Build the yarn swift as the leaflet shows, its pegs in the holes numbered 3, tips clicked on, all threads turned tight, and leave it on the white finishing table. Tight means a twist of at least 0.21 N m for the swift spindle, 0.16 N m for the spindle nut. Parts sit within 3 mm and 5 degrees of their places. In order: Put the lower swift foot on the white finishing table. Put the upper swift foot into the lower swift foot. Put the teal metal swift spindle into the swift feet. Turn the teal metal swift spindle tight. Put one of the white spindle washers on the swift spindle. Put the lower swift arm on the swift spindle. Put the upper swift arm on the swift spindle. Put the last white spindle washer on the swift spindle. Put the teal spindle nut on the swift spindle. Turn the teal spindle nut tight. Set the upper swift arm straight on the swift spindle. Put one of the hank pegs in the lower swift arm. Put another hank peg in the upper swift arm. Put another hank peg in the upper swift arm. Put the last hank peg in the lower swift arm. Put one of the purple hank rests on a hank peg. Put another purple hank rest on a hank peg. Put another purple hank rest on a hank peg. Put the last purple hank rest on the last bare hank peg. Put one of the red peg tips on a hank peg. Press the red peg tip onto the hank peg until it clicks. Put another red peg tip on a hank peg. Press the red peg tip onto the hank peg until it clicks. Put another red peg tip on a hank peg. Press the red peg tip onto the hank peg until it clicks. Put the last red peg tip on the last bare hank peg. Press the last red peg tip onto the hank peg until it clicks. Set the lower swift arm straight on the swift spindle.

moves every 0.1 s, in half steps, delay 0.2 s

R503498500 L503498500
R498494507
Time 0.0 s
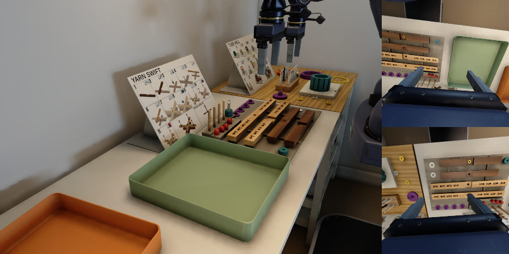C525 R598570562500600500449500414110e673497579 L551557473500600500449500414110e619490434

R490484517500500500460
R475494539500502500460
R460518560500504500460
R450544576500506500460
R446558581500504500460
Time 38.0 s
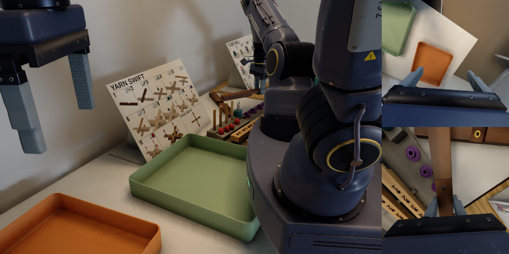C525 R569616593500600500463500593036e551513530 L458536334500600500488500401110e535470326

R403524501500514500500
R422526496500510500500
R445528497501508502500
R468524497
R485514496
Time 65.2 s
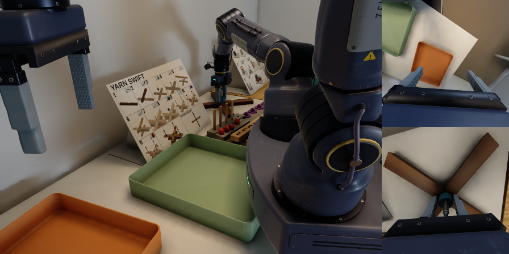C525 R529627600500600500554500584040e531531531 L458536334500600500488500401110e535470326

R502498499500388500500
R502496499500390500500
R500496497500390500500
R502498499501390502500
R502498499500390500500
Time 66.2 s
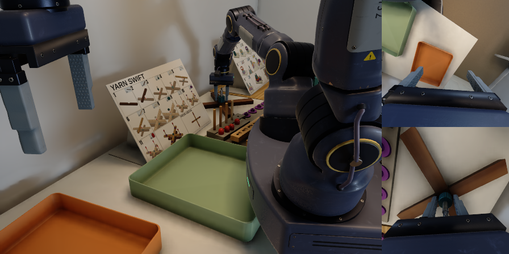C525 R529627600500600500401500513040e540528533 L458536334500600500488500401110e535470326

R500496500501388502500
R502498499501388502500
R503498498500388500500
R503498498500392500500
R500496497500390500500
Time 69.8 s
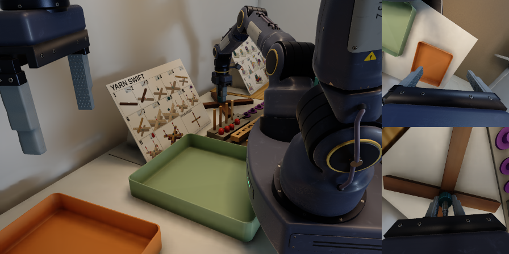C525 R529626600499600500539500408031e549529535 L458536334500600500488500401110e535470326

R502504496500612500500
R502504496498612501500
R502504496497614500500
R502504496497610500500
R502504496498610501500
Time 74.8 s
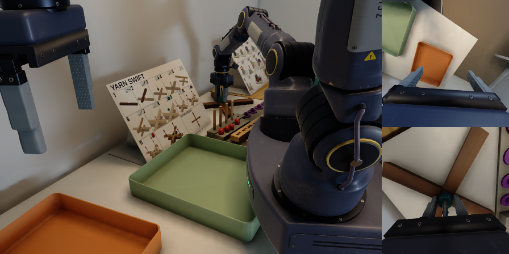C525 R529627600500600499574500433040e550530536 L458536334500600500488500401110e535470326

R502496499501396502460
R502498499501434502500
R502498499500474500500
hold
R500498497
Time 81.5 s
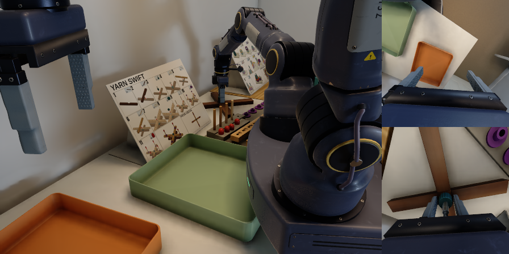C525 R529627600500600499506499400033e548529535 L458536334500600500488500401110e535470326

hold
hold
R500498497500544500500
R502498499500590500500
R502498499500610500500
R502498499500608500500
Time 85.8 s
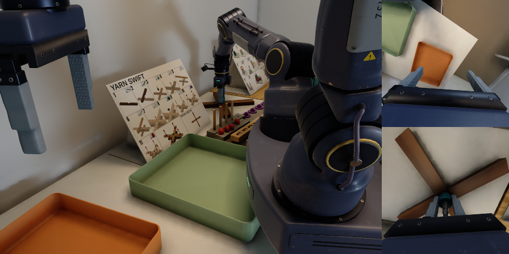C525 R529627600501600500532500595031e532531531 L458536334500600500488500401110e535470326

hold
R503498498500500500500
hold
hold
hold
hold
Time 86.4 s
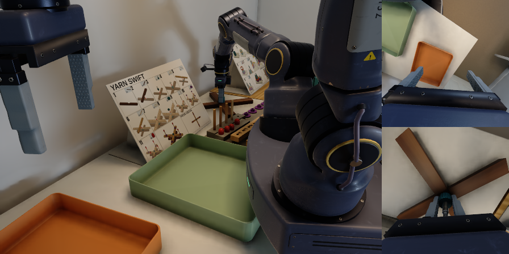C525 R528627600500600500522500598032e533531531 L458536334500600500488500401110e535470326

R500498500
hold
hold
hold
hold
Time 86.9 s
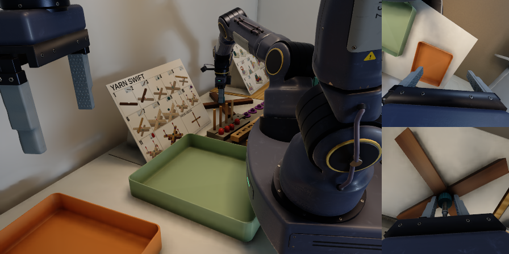C525 R529628600500600500522500598042e533531531 L458536334500600500488500401110e535470326

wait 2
R506478495
R516456491
R546440481500498500500
R579444465500494500503
R605452456500494500500
R615464450498494501500
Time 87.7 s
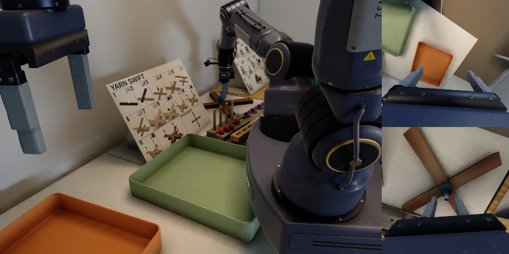C525 R535619598500600501521499598042e534523530 L458536334500600500488500401110e535470326

R620478449498494501500
R621484448500494500500
R621490448499494498500
R621494448499492498500
R623498447500492500500
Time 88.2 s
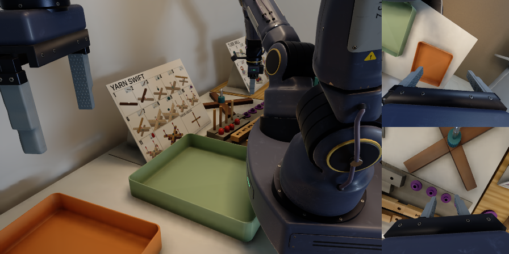C525 R565612585500600501515499599045e547506526 L458536334500600500488500401110e535470326

R623500447500494500500
R621506448500494500500
R621510448500494500500
R618514451500494500500
R617522449500494500500
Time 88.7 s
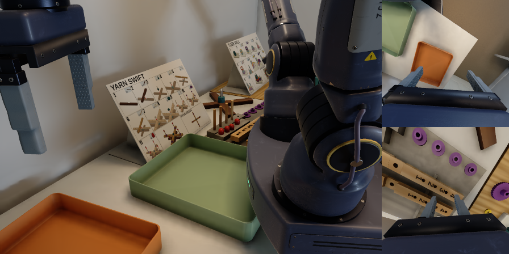C525 R597613571500600500508500600045e562501524 L458536334500600500488500401110e535470326

R606528455500494500500
R585532463500496500500
R556534475500496500500
R534532485
R515518494
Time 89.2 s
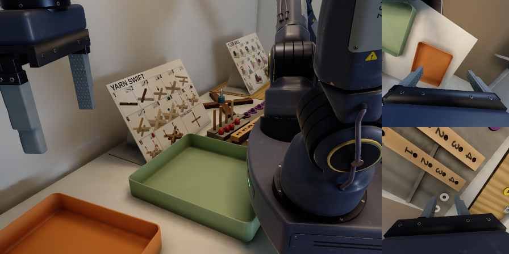C525 R623620560499600500504500600045e578506525 L458536334500600500488500401110e535470326

R505506496
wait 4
R500498500
hold
hold
hold
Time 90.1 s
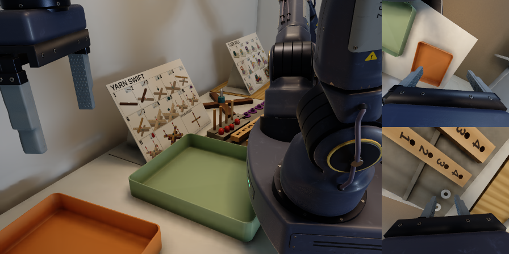C525 R626623559500600500503500600045e582509527 L458536334500600500488500401110e535470326

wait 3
R500512500
R500524500499500498500
R500530500
R500528500
R502524499
R500520497
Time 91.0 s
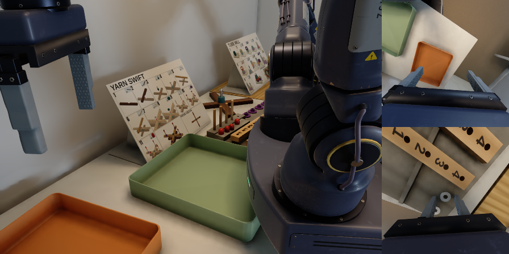C525 R626628559500600500503500600045e582512528 L458536334500600500488500401110e535470326

R502510499
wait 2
R500498497500500500460
R500498497500500500460
R499498498500500500460
hold
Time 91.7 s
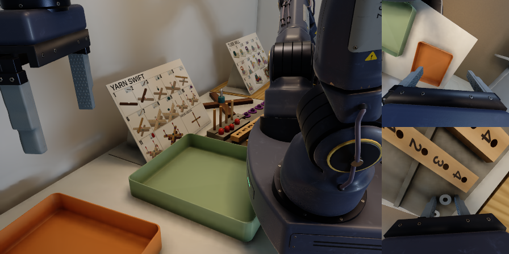C525 R626632559500600500503500600045e583515529 L458536334500600500488500401110e535470326

R502500499500500500460
hold
hold
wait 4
R499478498
R494454502500498500500
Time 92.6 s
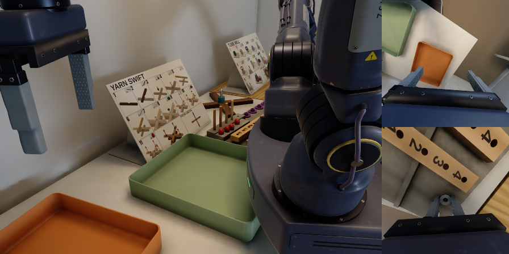C525 R626632559500600500503500600029e583515529 L458536334500600500488500401110e535470326

R470430513500492500500
R441424525500486500500
R415430537500480500500
R398442544500476500500e448456481
R386452549498472501500
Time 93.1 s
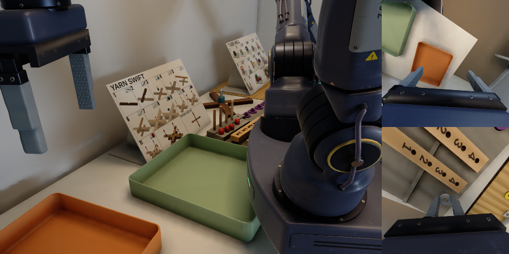C525 R620619562500600500497500600029e577506526 L458536334500600500488500401110e535470326

R388462547498472501500
R387468550501472502500
R387472550501474502500
R383474551501472502500
R383480551500472500500
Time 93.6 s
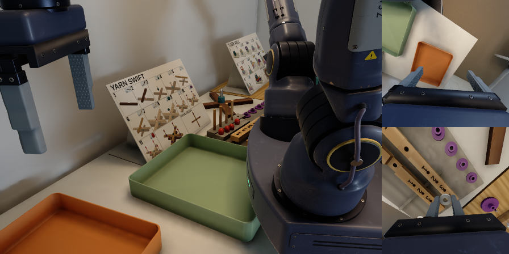C525 R588607576500600500471500596029e561498522 L458536334500600500488500401110e535469326

R383484551500472500500
R383488551501472502500
R385494550501472502500
R386500549500472500500
R395510544500476500500
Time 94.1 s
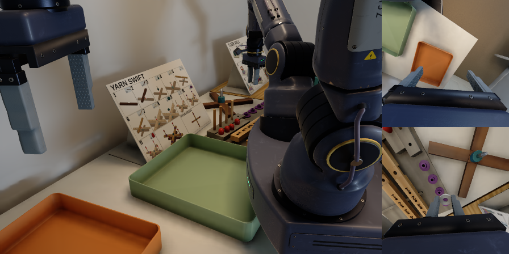C525 R560603589500600500450500587029e551502524 L458536334500600500488500401110e535469326

R413516538501480502500
R444524525501486502500
R465526514501490502500
R485518504
R497504500
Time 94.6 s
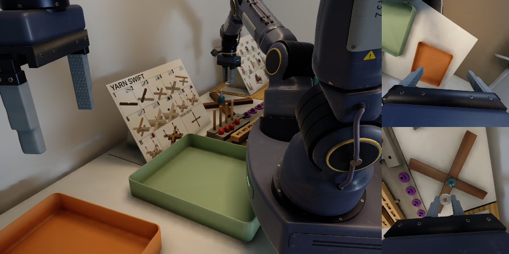C525 R535606600500600499434500575029e542515529 L458536334500600500488500401110e535469326

hold
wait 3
R504498499
hold
R503498498
hold
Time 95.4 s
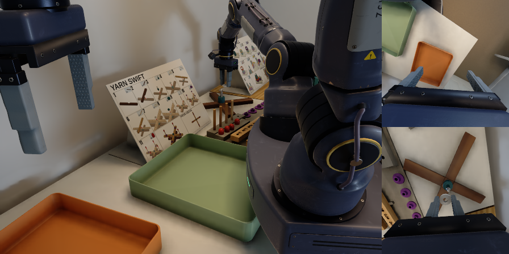C525 R533609601500600500432500573029e541517530 L458536334500600500488500401110e535469326

hold
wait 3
R485500494
R473504491502498499500
R476510491
R485514494
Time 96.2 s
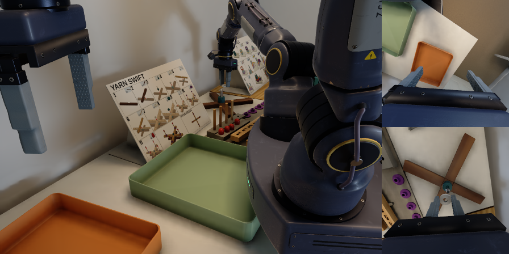C525 R531609601500600500432500573029e541517530 L458536334500600500488500401110e535469326

R495518496
R499520498
R502518499
R503514498
R502508496
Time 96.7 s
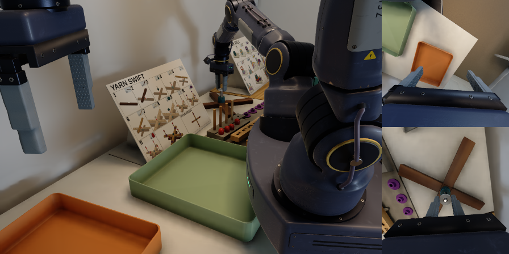C525 R528614600500600500431500573029e538520530 L458536334500600500488500401110e535469326

hold
hold
hold
R502512499
R502526499
R502530499
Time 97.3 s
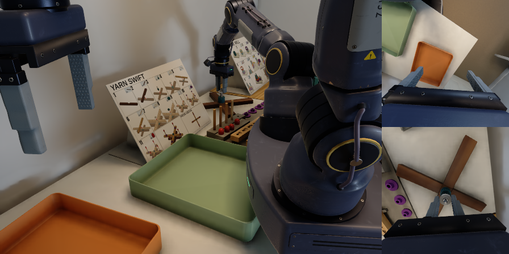C525 R528616600500600501431500573029e538521530 L458536334500600500488500401110e535469326

R502522499
R500510497
hold
hold
R502498499
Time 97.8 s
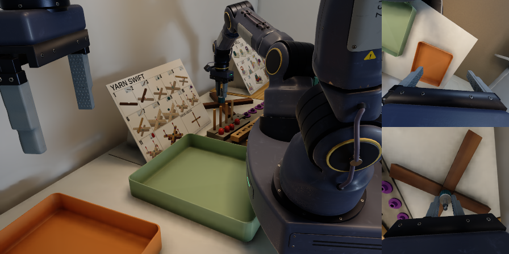C525 R529622600500600501432500573029e538525532 L458536334500600500488500401110e535469326

R502498499500500500512
hold
hold
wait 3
R502478499
R503456498
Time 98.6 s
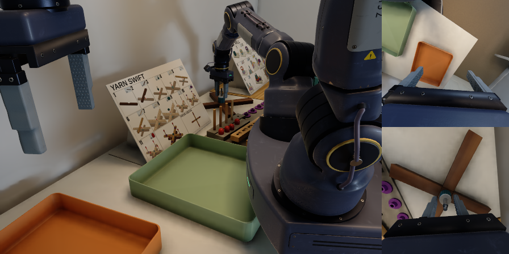C525 R528622600501600500431500573041e538525532 L458536334500600500488500401110e535469326

R505434494
R514426485
R537430459500498500500
R562444433498496501509
R577464416498496501500
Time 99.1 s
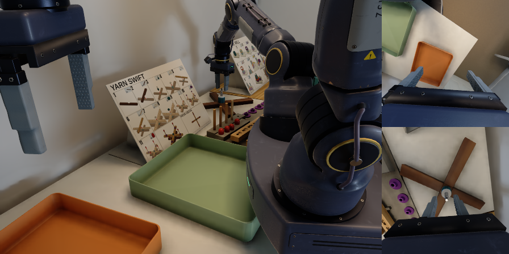C525 R529610599500600501431500573041e539516529 L458536334500600500488500401110e535469326

R584482409500496500500
R583496407500496500500
R584502409500496500500
R586508408497496500500
R584514409497494500500
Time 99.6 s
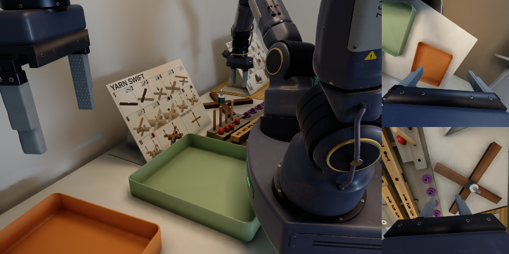C525 R548602578500600501429499570050e548494517 L458536334500600500488500401110e535469326

R586520408
R581524411500496500500
R581530411500496500500
R577536416500496500500
R565540431500496500500
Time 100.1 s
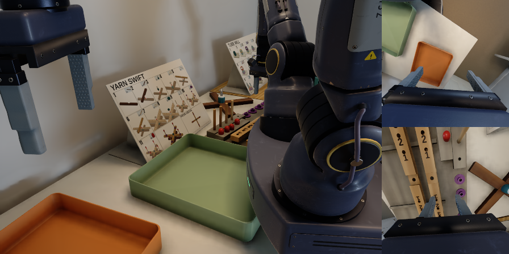C525 R570607554500600500426499567050e558485510 L458536334500600500488500401110e535469326

R554542442
R535540463
R520536477
R508520491
hold
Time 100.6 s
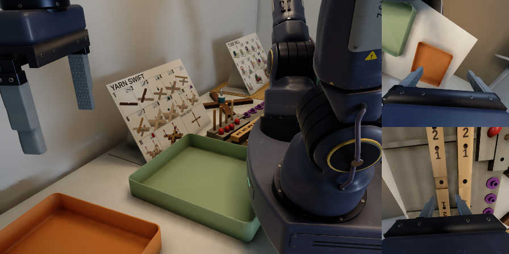C525 R585618537500600501424499565050e568487513 L458536334500600500488500401110e535469326

R502498499500498500500
hold
hold
hold
hold
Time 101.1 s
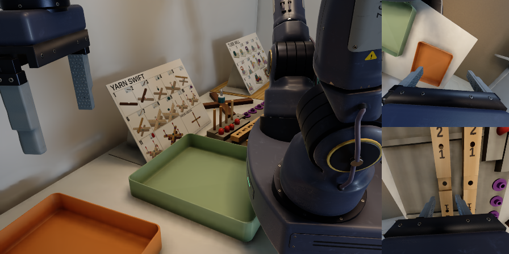C525 R586620536500600500424499565050e569489514 L458536334500600500488500401110e535469326

R500500500
R498500501
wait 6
R503512500
R504524499499502498500
R504528499
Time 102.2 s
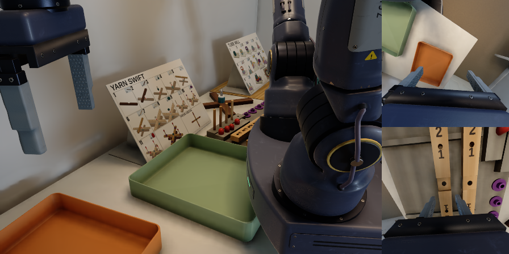C525 R586620536500600500424499565050e569489514 L458536334500600500488500401110e535469326

R503526500500500500500
R502526499
R502522499
R500514500
hold
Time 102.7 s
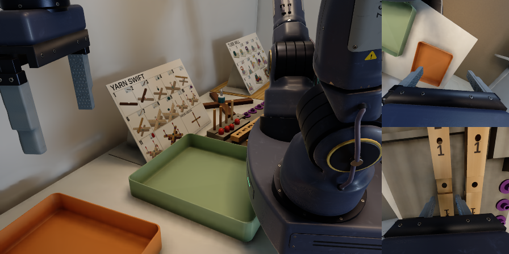C525 R586627537500600500424500565050e571494519 L458536334500600500488500401110e535469326

hold
R500498497500500500460
R500498497500500500460
R502498499500500500460
hold
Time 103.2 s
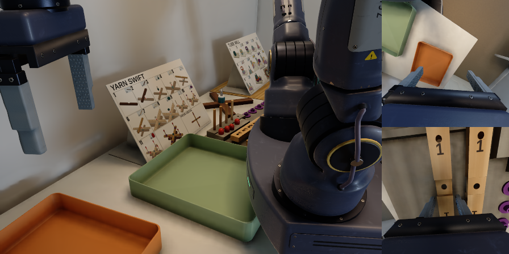C525 R586629537500600500424500565050e572496520 L458536334500600500488500401110e535469326

R502500499500500500463
hold
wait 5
R502478499
R498456504500496500500
R479436526500482500500
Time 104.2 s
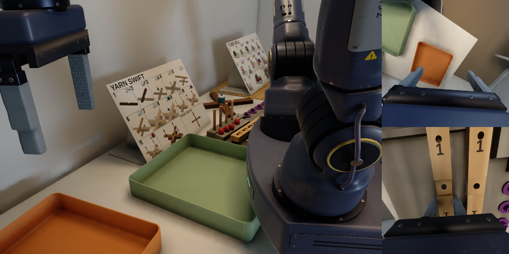C525 R586629537500600500424500565036e572496520 L458536334500600500488500401110e535469326

R461426552500464500500e467460463
R446434574500452500500
R438446587500446500500
R431456595501448502500
R430462596501450502500
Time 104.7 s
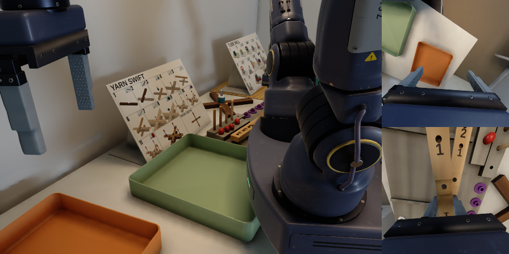C525 R577613549500600499409501541036e565487512 L458536334500600500488500401110e535470326

R428470597501456502500
R425474600501458502500
R426478598500464500500
R425482600503468500500
R426488601503476500500
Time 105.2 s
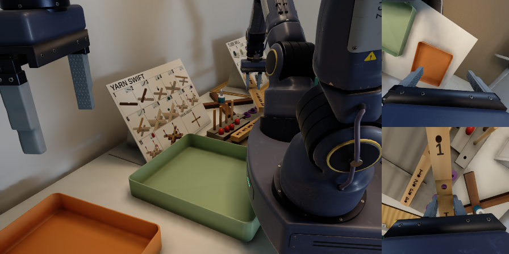C525 R558605575500600499400500500036e558492517 L458536334500600500488500401110e535470326

R431496598501482502500
R436506588501486502500
R449514571503490500500
R465522549
R481526527
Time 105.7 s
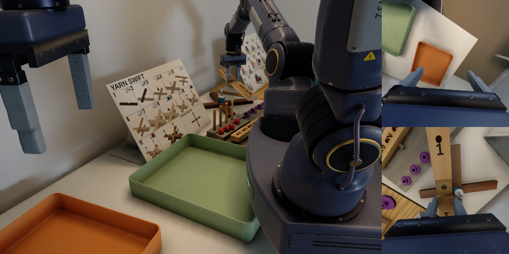C525 R539605602500600499402500480036e549515531 L458536335500600500488500401110e535470326

R493516510
R500502503501500502500
hold
hold
hold
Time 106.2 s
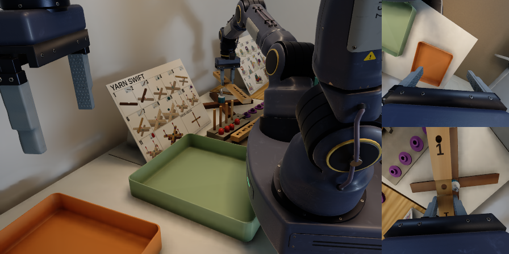C525 R536609606500600500402500479036e548522533 L458536334500600500488500401110e535470326

hold
R503496498
R505494496
hold
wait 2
R500498497
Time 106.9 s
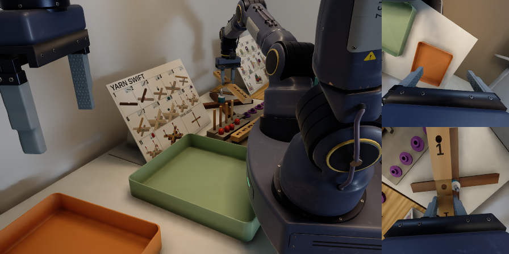C525 R536609606500600500402500479036e548522533 L458536334500600500488500401110e535470326

hold
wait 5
R488496501
R475498507
R466500508499500498500
R466500508
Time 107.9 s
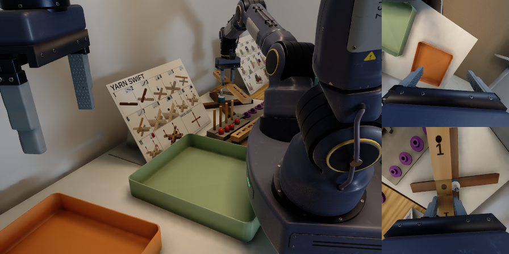C525 R535609606500600500402500479036e548522533 L458536334500600500488500401110e535470326

R472500506
R482502503
R491504502
R497508500
R502510499498500501500
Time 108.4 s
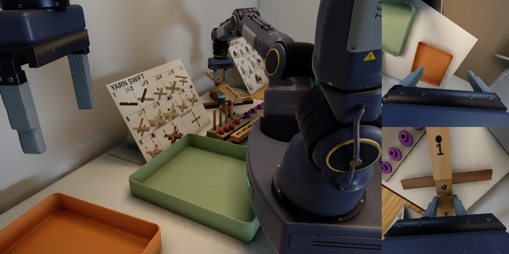C525 R527610608500600500402500479036e543530535 L458536334500600500488500401110e535470326

R503510498
hold
hold
hold
hold
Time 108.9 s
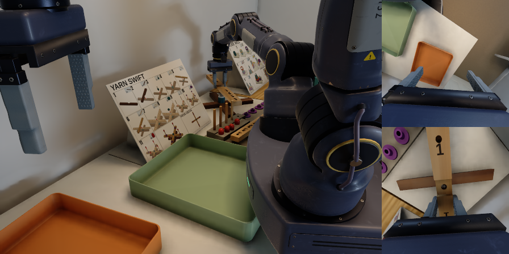C525 R527613609500600499402500479036e543533535 L458536334500600500488500401110e535470326

R500502497
R500506497
R500508497
R500506497
hold
hold
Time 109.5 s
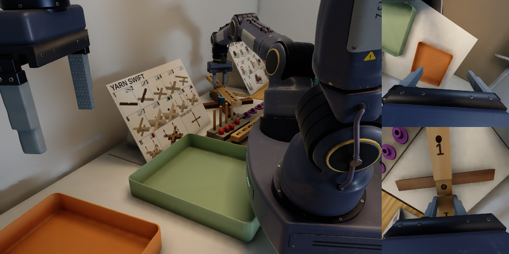C525 R527614609500600499402500479036e543534535 L458536334500600500488500401110e535470326

hold
hold
R503510498
R503522498
R502524496
R500516497
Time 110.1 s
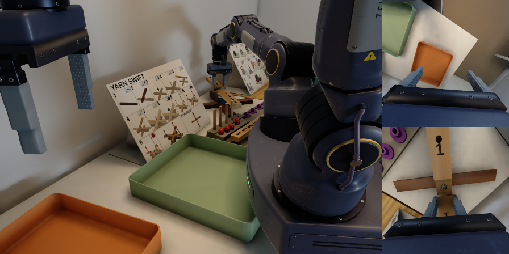C525 R527617608500600499402500479036e543535535 L458536334500600500488500401110e535470326

R502508496
hold
hold
R502500499500500500512
hold
hold
